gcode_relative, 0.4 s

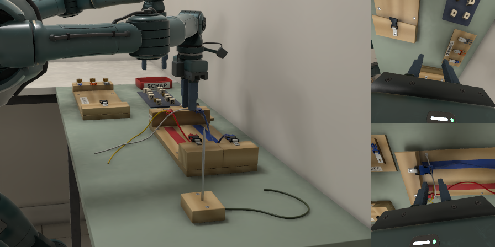R 522 63 882, 0 0 -100, 18 -98 0, 26. L 475 262 952, 0 0 -100, 100 -1 0, 47. Base. Camera 120 -1278 1222, 27 92 -27, 96 -28 2

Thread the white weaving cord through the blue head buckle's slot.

T1 G91 G1 X-7.3 Y0.6 Z41.4 A0.0 B0.0 C0.0 S46.8
